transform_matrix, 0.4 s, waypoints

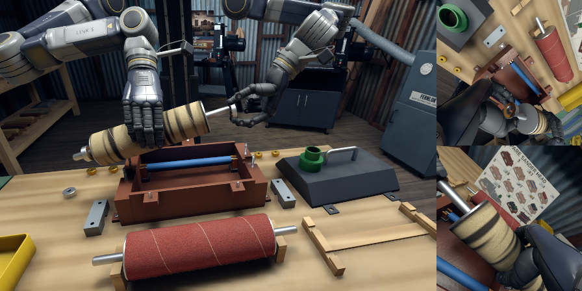R 451 -68 171, 1 -3 -100, 100 6 0, 65, tips 15 8 124, 22 87 125, 4 88 125, -12 89 122, -27 85 109. L 451 112 215, 0 -98 -22, -3 -22 98, 27, tips 15 -25 124, 24 -66 125, 6 -68 125, -10 -43 56, -22 -42 51. Base. Camera 931 -14 397, -86 16 -48, 18 98 0
right matrix: -0.055 0.998 0.005 0.451 0.998 0.055 -0.029 -0.068 -0.029 0.004 -1.000 0.171; gripper: 0.065; thumb: 0.015 0.008 0.124; index: 0.022 0.087 0.125; middle: 0.004 0.088 0.125; ring: -0.012 0.089 0.122; little: -0.027 0.085 0.109
left matrix: 1.000 -0.030 -0.001 0.451 -0.007 -0.218 -0.976 0.112 0.029 0.975 -0.218 0.215; gripper: 0.027; thumb: 0.015 -0.025 0.124; index: 0.024 -0.066 0.125; middle: 0.006 -0.068 0.125; ring: -0.010 -0.043 0.056; little: -0.022 -0.042 0.051
base: 0.000 0.000 0.000

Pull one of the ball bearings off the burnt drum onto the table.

right matrix: -0.055 0.998 0.007 0.450 0.998 0.055 -0.030 -0.068 -0.030 0.005 -1.000 0.175; gripper: 0.050; thumb: 0.017 0.062 0.107; index: 0.021 0.059 0.121; middle: 0.005 0.071 0.122; ring: -0.012 0.080 0.122; little: -0.027 0.081 0.110
left matrix: 0.881 0.474 -0.005 0.450 0.100 -0.196 -0.976 0.113 -0.463 0.859 -0.220 0.215; gripper: 0.012; thumb: 0.019 -0.056 0.114; index: 0.022 -0.052 0.120; middle: 0.006 -0.053 0.119
